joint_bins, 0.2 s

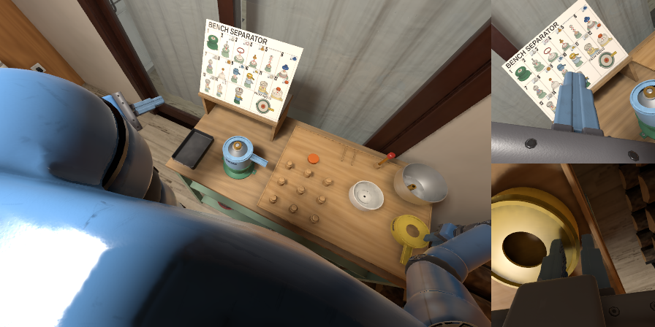R joints 44 33 51 0 -84 -28, 473 -589 65, 0 0 -100, -27 -96 0, 20. L joints 82 5 142 94 -107 103, 323 410 483, 92 -33 -21, -38 -63 -67, 0. Torso joints 717. Base. Camera 86 28 882, 40 20 -90, 45 -89 0

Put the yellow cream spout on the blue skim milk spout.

128 129 122 128 132 128 1 128 128 128 128 128 128 0 128 128 128 128
